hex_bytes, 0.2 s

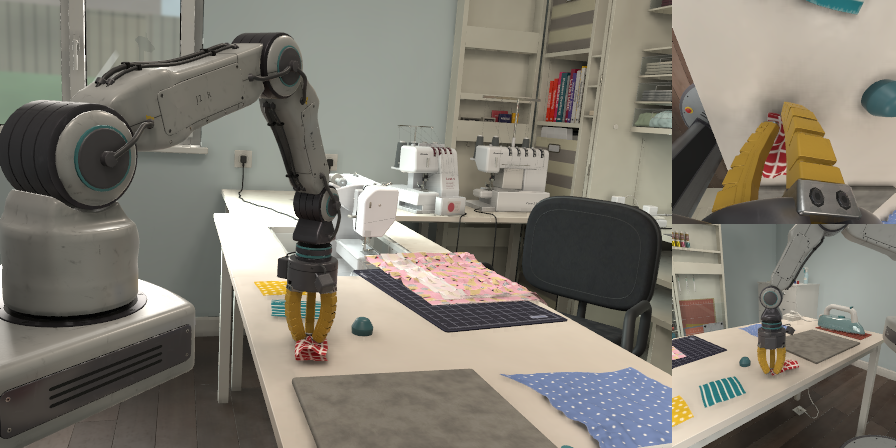R -25 403 1042, 0 100 0, 86 0 51, 15. Camera 412, 1 18 98, 100 -6 0

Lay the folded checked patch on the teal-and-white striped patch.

8028057DB800800807CFE
